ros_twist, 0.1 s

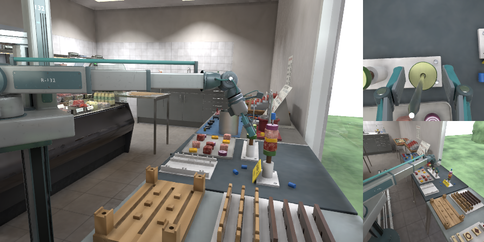R 604 757 935, 43 25 -87, 50 -87 0, 51. Base. Camera 1110 -117 1167, -71 67 -20, 68 73 3

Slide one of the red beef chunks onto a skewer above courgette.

twist: {linear: {x: -0.109, y: -0.051, z: 0.010}, angular: {x: 0.00, y: 0.00, z: 0.00}}
gripper: {position: 0.051}
cmd_vel: {linear: {x: 0.000, y: 0.000}, angular: {z: 0.00}}
